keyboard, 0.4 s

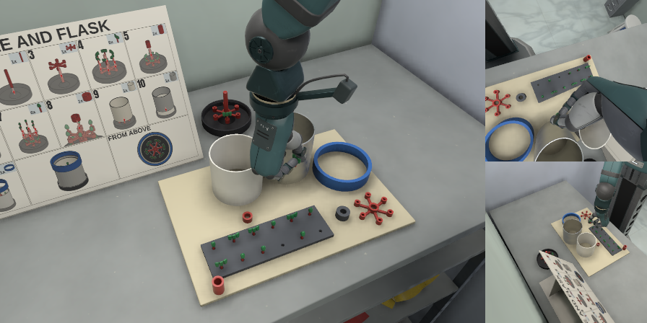R 74 458 438, 40 80 45, -52 60 -61, 0, tips 23 27 126, 20 40 114, 6 40 63. Base. Camera 573, 0 72 70, 100 1 0

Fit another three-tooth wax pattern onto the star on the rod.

> a21 r18 w45 e39
